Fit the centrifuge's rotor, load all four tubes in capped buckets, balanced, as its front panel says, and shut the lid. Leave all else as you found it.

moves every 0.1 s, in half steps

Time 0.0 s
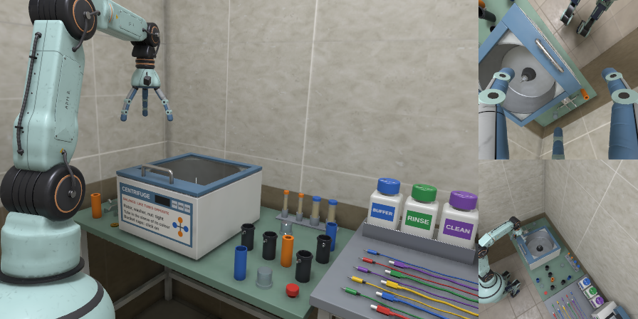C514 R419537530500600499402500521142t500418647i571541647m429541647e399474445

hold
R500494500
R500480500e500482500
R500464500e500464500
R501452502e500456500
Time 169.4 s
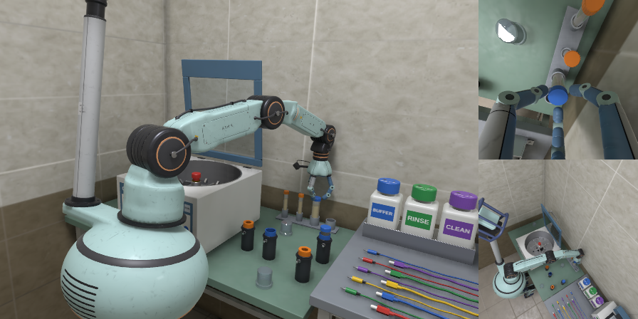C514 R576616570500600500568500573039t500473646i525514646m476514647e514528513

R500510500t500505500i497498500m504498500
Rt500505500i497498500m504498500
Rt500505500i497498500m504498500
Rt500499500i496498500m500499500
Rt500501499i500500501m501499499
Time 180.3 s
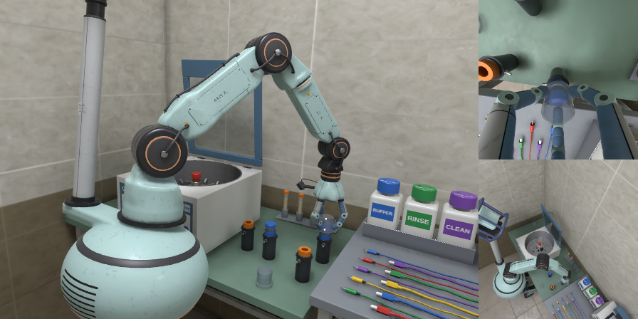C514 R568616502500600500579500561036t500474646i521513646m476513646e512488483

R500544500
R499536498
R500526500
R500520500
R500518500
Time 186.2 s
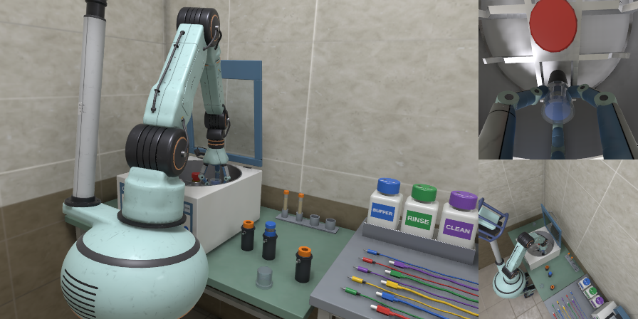C514 R476603552501600500590499543036t500474646i522513646m476513646e465470501

R500496500t500497500i503501500m498502500
R500480500500502500500t500495500i504502500m496502500
R498460501t500488500i511506500m491506500
R496452502t500490500
R491454509i507504500m495503500
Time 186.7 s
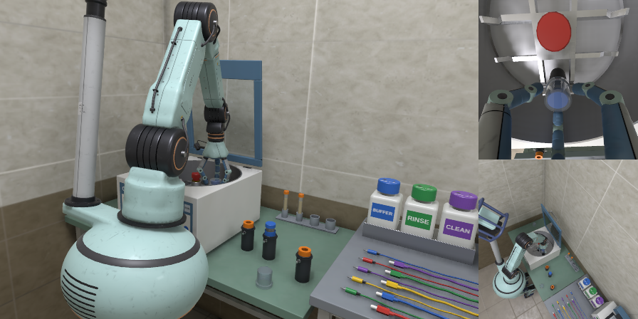C514 R475597552501600500591499542053t500465646i529517646m470517646e463467496

R474458528
R456460548500498500500
R437458568501492502500
R425458580501484502500
R418462583502476499500
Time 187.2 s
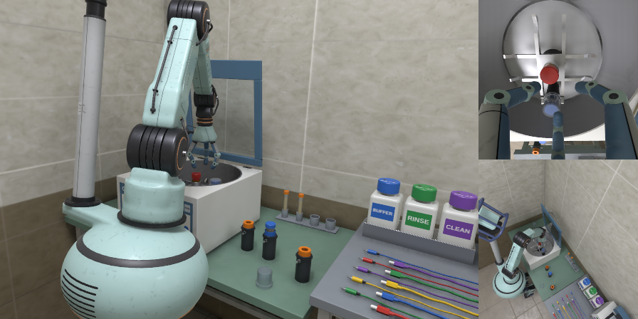C514 R462584566500600500588499548062t500461646i533520646m466519646e458467498

R416468584502472499500
R414476585503470501500
R414484585503468501500
R411492587503464501500
R413500586503464501500
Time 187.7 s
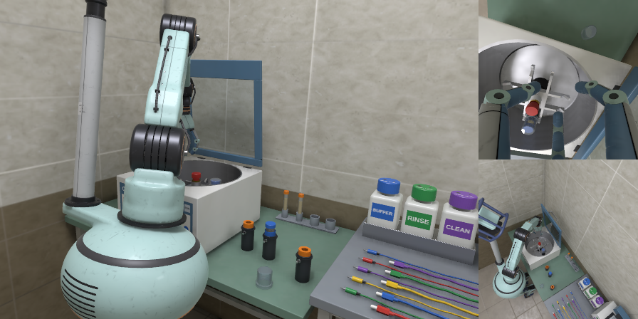C514 R437578590501600502570498572062t500461646i533520646m466519646e448476511

R416512584503464501500
R416524584504464500500
R422540584504466500500
R432556581503466501500
R452578576503468501500
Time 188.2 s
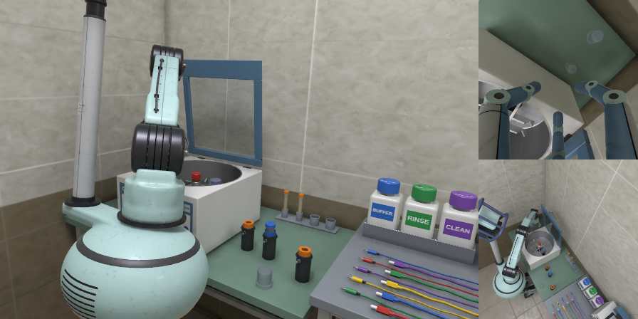C514 R415587612500600503542497591062t500461646i533520646m466519646e436498529

R475596568504472500500
R505606553504476500500
R529612537504480500500
R535612523503488501500
R530602512
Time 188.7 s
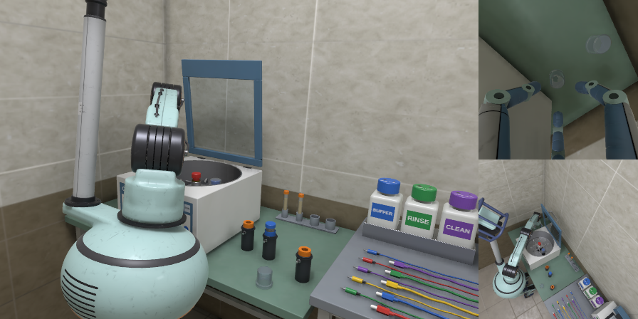C514 R415612624499600505523496597062t500461646i533520646m466519646e434525541

R520584506
R510556502
R504528498
R500510500
hold
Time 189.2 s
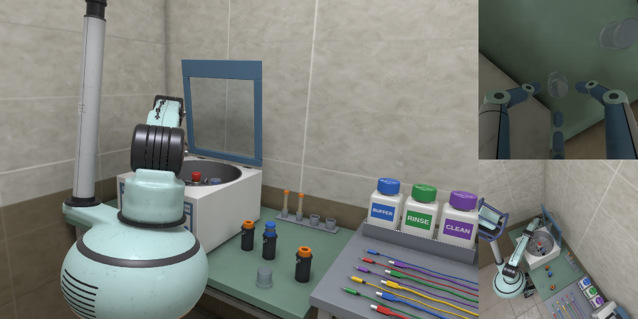C514 R418628625499600505523495597062t500461646i533520646m466519646e435534542

hold
hold
R500520500t500504500i496497500m504498500
R501540502
R499556503m504498500
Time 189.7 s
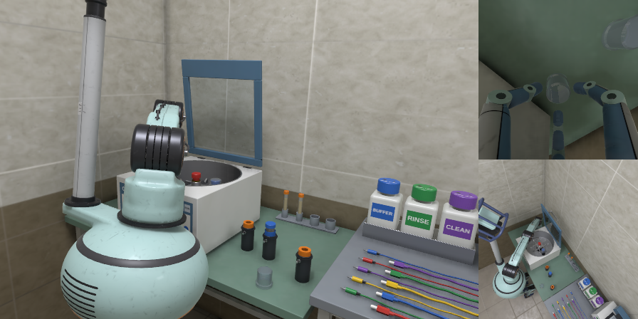C514 R418634626499600505523495597055t500464646i530517646m469518646e435538543

R499560503t500504500i496498500m504498500
R498546501502500499500i496498500m504498500
R500528500t500504500i496498500m504498500
Rt500504500i496498500m504498500
Ri496498500m504498500
